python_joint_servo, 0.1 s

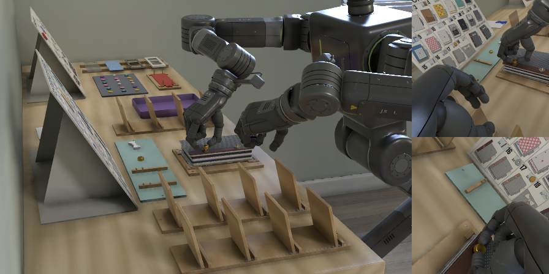R joints 99 21 -94 116 -128 79 -99, 454 32 39, 0 0 -100, 94 33 0, 5, tips 18 32 106, 18 59 108, 6 44 67, -10 41 60, -21 41 54. L joints 104 87 -91 114 131 -55 -16, 402 268 132, -19 -45 -87, -77 62 -16, 26, tips 15 -26 124, 24 -67 125, 6 -68 125, -10 -41 66, -21 -39 59. Torso joints 191. Base. Camera 825 1296 531, -27 -90 -33, -96 29 0
right.servo_j([1.723, 0.362, -1.642, 2.024, -2.242, 1.373, -1.730])
right.gripper.move(0.005)
right.move_thumb(0.018, 0.032, 0.106)
right.move_index(0.018, 0.059, 0.108)
right.move_middle(0.006, 0.044, 0.067)
right.move_ring(-0.010, 0.041, 0.060)
right.move_little(-0.021, 0.041, 0.054)
left.servo_j([1.809, 1.519, -1.581, 1.994, 2.279, -0.967, -0.273])
left.gripper.move(0.026)
left.move_thumb(0.015, -0.026, 0.124)
left.move_index(0.024, -0.067, 0.125)
left.move_middle(0.006, -0.068, 0.125)
left.move_ring(-0.010, -0.041, 0.066)
left.move_little(-0.021, -0.039, 0.059)
torso.move(0.191)
base.move(0.000, 0.000, 0.000)

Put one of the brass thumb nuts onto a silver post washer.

right.servo_j([1.725, 0.363, -1.640, 2.023, -2.238, 1.372, -1.733])
right.move_thumb(0.018, 0.031, 0.106)
right.move_index(0.018, 0.060, 0.108)
right.move_little(-0.021, 0.041, 0.053)
left.move_index(0.024, -0.067, 0.126)
left.move_ring(-0.010, -0.041, 0.065)
left.move_little(-0.022, -0.040, 0.059)
